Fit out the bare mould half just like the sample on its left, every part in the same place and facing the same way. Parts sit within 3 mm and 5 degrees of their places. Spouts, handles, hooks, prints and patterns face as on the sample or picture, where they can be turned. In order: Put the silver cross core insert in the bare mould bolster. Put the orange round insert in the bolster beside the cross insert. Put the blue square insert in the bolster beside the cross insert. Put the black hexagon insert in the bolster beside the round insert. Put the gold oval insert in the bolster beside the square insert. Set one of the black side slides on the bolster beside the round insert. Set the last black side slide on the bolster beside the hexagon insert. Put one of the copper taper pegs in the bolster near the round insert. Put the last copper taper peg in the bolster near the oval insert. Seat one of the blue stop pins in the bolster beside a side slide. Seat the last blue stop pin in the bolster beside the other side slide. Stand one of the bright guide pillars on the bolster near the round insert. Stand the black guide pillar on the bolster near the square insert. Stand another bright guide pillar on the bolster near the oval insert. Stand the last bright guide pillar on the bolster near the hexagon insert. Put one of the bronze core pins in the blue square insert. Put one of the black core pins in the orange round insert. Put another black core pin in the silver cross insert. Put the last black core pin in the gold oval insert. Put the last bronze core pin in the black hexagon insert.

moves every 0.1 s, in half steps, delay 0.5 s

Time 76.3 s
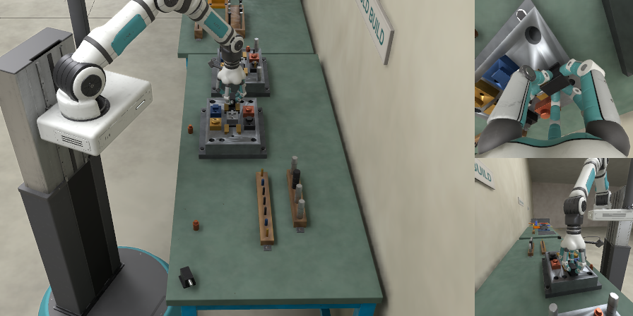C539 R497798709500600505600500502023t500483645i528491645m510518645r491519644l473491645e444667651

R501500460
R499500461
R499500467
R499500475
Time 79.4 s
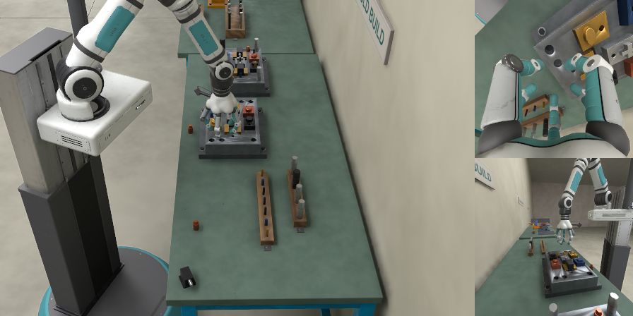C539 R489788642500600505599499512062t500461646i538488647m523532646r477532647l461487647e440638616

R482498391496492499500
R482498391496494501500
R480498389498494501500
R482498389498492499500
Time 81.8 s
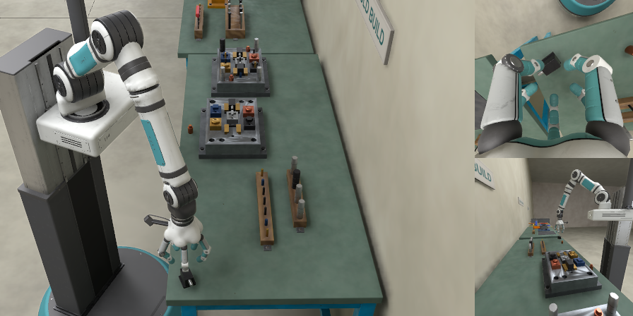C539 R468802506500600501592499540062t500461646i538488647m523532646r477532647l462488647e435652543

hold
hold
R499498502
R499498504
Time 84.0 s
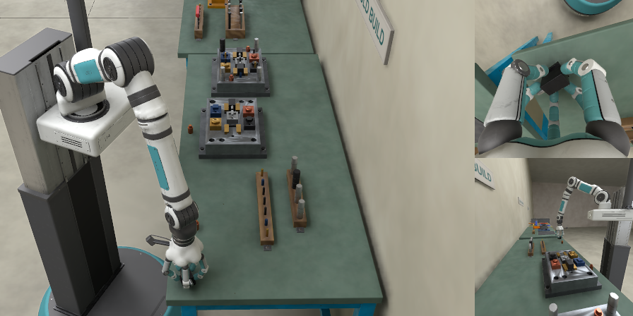C539 R469815506500600500592500540037t500473646i530490647m515521647r484523647l470490647e439661539

Rt500505500
Rt500503500
Rt500511494i484505493m490486492r509486492l516505493
Rt500521486i469510483m481473480r518473481l531510483
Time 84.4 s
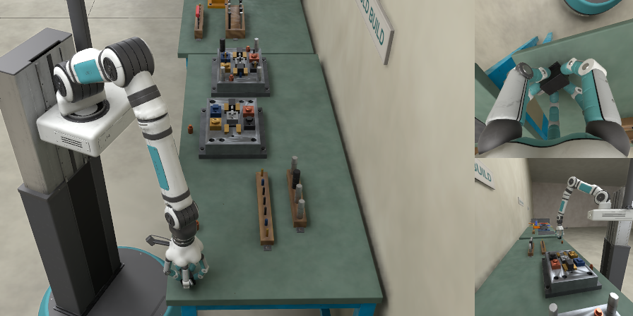C539 R469815506500600500592500540034t500479647i530490646m515521647r484523647l470490647e439661539

Rt500528478i461512472m476466469r523466470l540512472
Ri462511473m479467471r520468473
Rm483468473r515469476
Rt500527480i463511474m485468474r512469477
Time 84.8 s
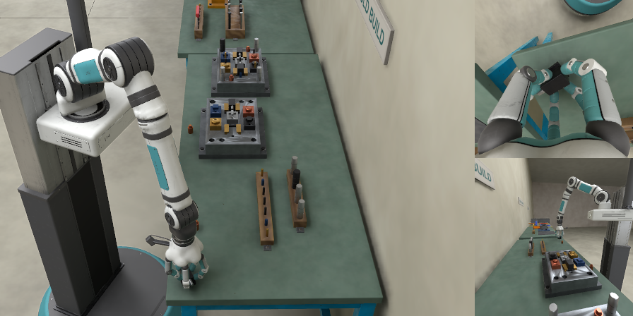C539 R468815506500600500592500540030t500483647i529491646m514521646r485522646l471491646e439661539

Rl539513472
hold
R498494501i463510474m486467474r510468477
hold
Rm487467475
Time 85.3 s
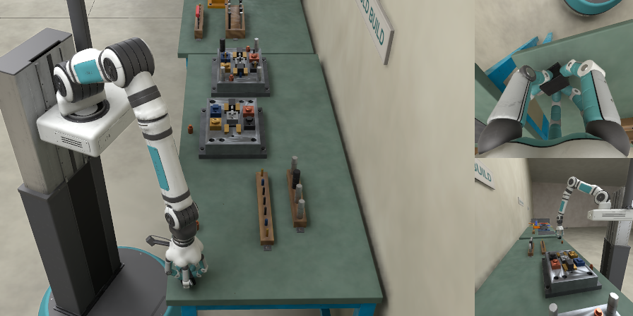C539 R469815506500600500592500540023t500484645i527492645m509519645r492519644l472491645e439661539

Rm488467475r509467478
Rt500528479r508467478
R499486502
R499466502i462511473m489466475r507467478l539514471
R501442510500496500500
R503416524500492500500m490466475r506466478
R508412548500484500500
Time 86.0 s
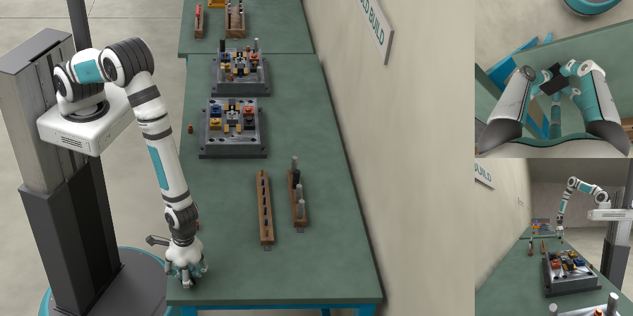C539 R468815506500600500592500540023t500483645i527492645m509519645r492519644l472491646e439661539

R513426573500476500500m491466476r505466478l539514470
R519452594500466500500
R522474604500456500500i462512473r504466479
R521488608500448500500
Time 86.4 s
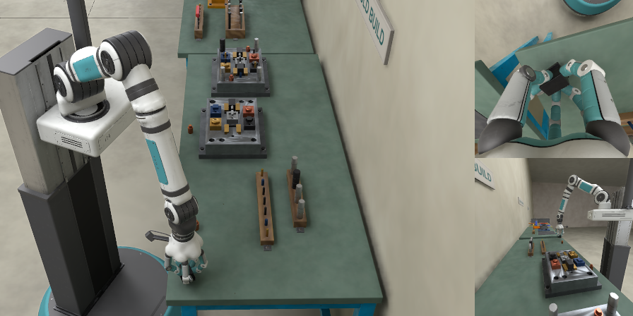C539 R469807507500600500591500542023t500483645i527492645m509518645r492519644l472491645e436652544

R521494608502444499500m492466477r503465479l539514471
R521496608502440499500
R521496608502436499500m493465477r502465479
R521498608502434499500
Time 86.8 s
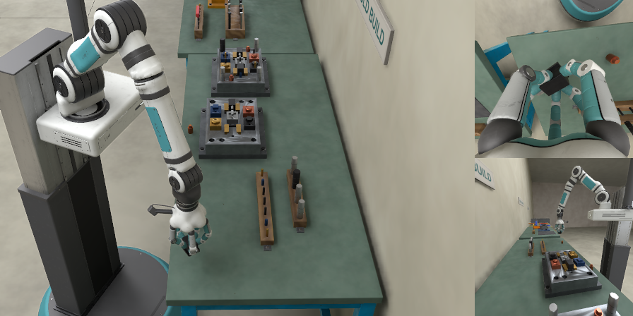C539 R472793524500600500580500560023t500483645i527491645m510518645r492519644l472491645e435641558

R521498606500432500500m494465477r501465479l538515471
R521496606500430500500
R520496605502430499500i462512472m495465477r500465479
R520496603502430499500
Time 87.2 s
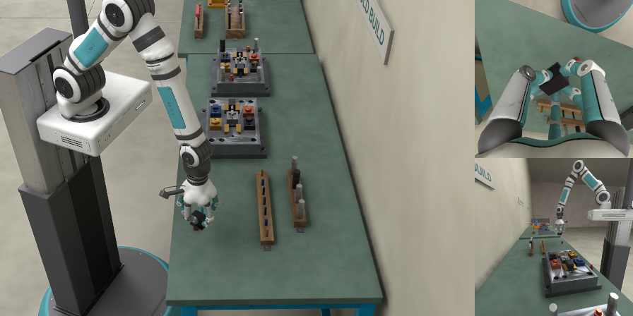C539 R478793547500600500547500588023t500483645i527492645m510518645r491519644l472491645e439638570

R520498603502430499500m496465478r499464479
R520496603502430499500
R520496605502430499500
R523496606502430499500
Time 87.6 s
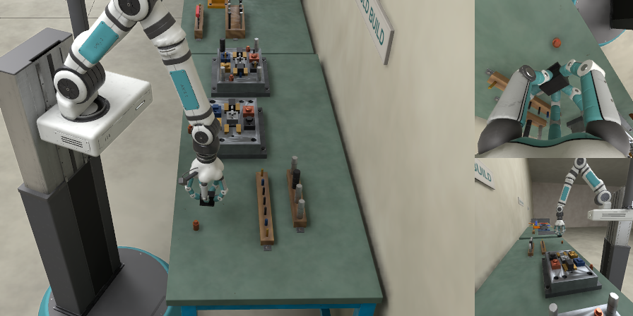C539 R483793571500600499498501600023t500483646i527491645m510518645r491519644l472491645e442637583

R523498606502432499500m497465478r498464480
R523496606502434499500
R521496608502436499500
R521496608502442499500m498464478r498465480
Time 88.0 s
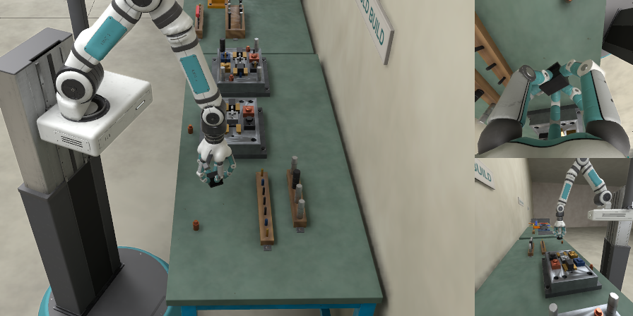C539 R487793594500600499448501585023t500483646i527491645m510518645r491519644l472491645e444638596

R523496608502446499500
R522496604502452499500
R522496602502458499500
R517496587502466499500
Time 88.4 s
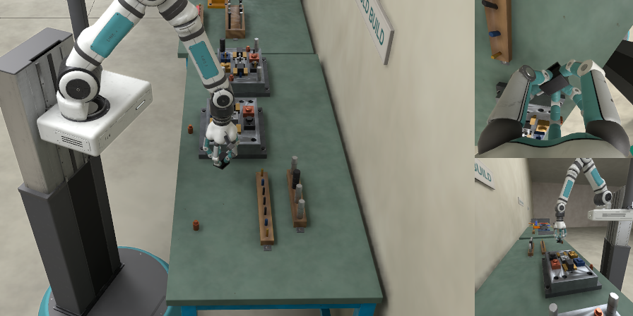C539 R492793617500600499413500549023t500483646i527491645m510518645r491519644l472491645e445640609

R512496563502478499500t500529478i461512471m499464478l539516470
R506496536500488500500
hold
R498494501502500499500
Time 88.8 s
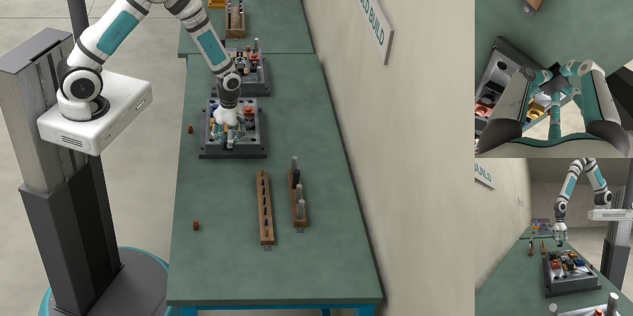C539 R497793640500600499401500512023t500483646i527491645m511518645r491519644l472491645e447645620

hold
Rr497465481l539515471
R498502499500502500500
R496514499500508500500
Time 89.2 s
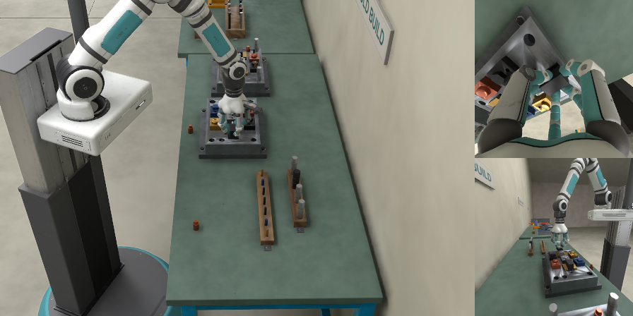C539 R500793653500600499400500496023t500483646i527491645m511518645r491519644l472491645e447648625

R494522502501508502500
R495518506
R496510509
R498502515m499465479l539514470
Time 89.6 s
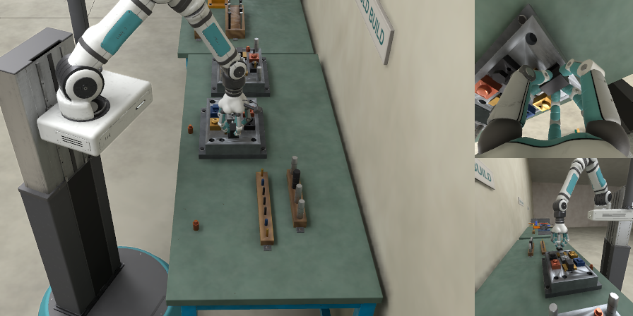C539 R500793653500600500400500497023t500483646i527491645m511518645r491519644l472491645e447648625

R496498516
hold
R498496501
hold
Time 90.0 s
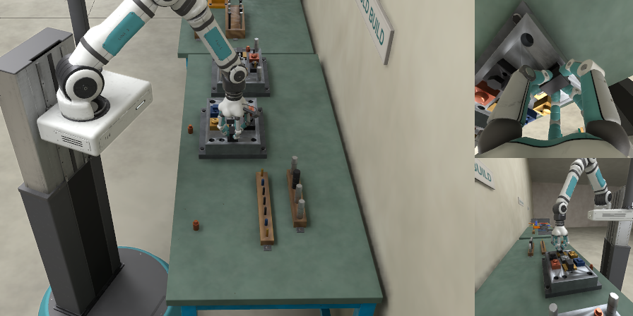C539 R500798653499600500400499501023t500483646i527491645m511518645r491519644l472491645e449651627

hold
hold
R496496514
R496496530
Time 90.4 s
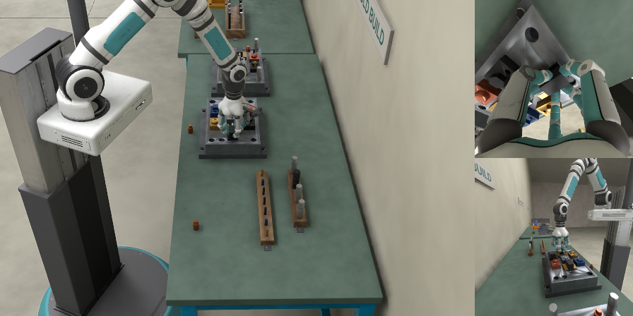C539 R500798656499600500400499501023t500483646i527491645m511518645r491519644l472491645e449651628

R496496537
R496496535
R496498528
R497498520
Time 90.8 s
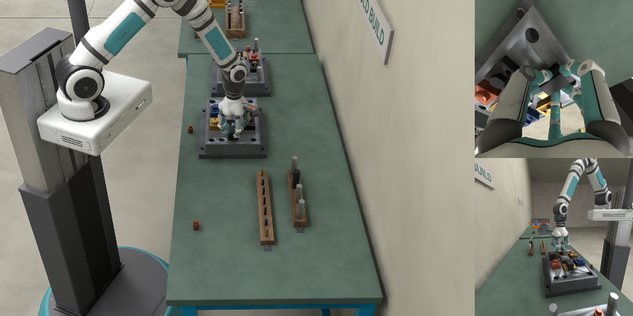C539 R500798657499600500400499501023t500483646i527491645m511518645r491519644l472491645e449651628

R498498509m499465480r497466482l539513470
Ri462511473l540514469
hold
Ri461511472l539513470
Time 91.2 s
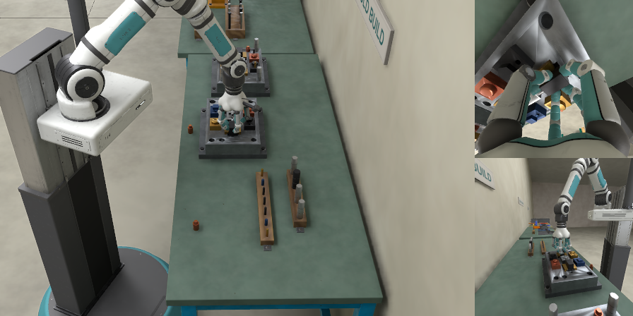C539 R499798665499600500400499501023t500483646i527491645m511518645r491519644l472491645e448653632

Rt500523485i469509481m497472485r499473487l532511480
Rt500508496i488503496m498492497r501492497l512504495
R498496501t500499500i500500501m501500500r499500500l500500501
Ri500500499r499500500l499500500
Rt500500499i500500499m501500499
R498498499t500500499r498500499l500500499
R498494499t500498499i501499499m502501499r497501499l498500499
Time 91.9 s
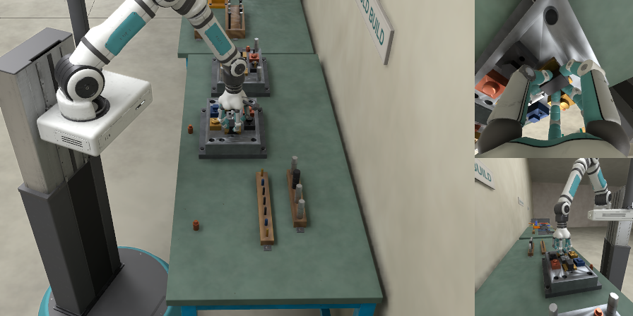C539 R499798666499600500400499501024t500482646i528491645m511518645r491519644l472491646e448653633

R498482499t500491500i505498500m506505500r493505501l493498500
R496464499t500487501i508497501m508506501r490507502l490498501
R483442505500504500500t500490501m505505501r492505502l494499501
R464428513499510498500i502499501m502502501r496502501l498500501
R438436524499518498500t500499500i499500500r499499500l501500500
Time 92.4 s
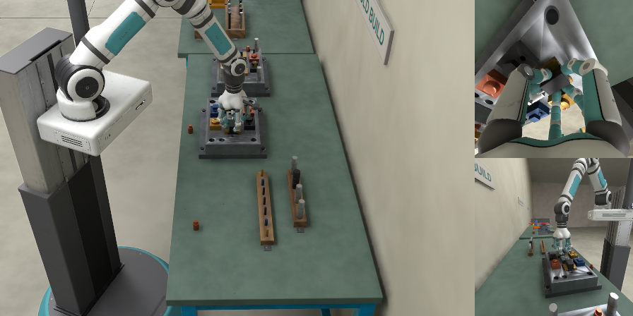C539 R499798666499600500400499501029t500480646i531490646m512521645r491521644l471490646e448653633

R418456534500530500500i498501500r500499500l502501500
R407476540500538500500i497501500l503501500
R406492540500542500500i497501500l503501500
R406510540501542502500i497501500l503501500
